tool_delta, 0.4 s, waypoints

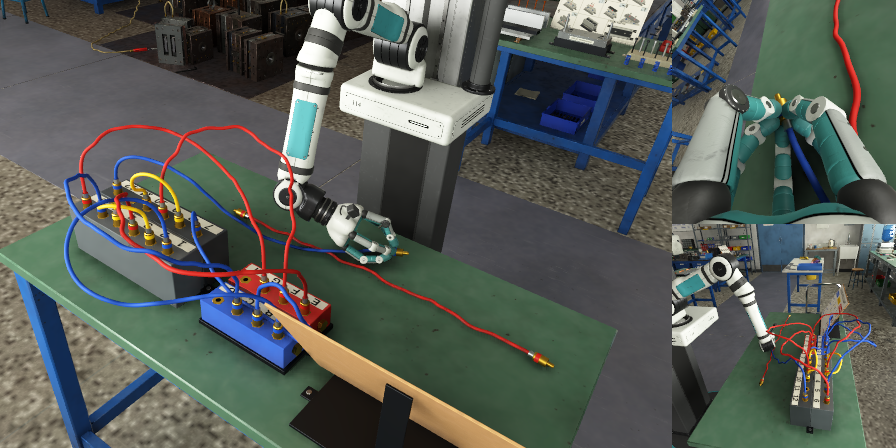R 168 762 1013, 89 37 -26, -36 93 11, 16, tips 0 -18 142, 10 -5 145, 10 11 144, -10 12 145, -11 -5 144. Base. Camera 798, 4 57 82, 100 -6 0

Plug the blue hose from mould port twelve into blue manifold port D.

R500481493490502488485t500501500i487506492m493493494r509490492l510505494 B500501500
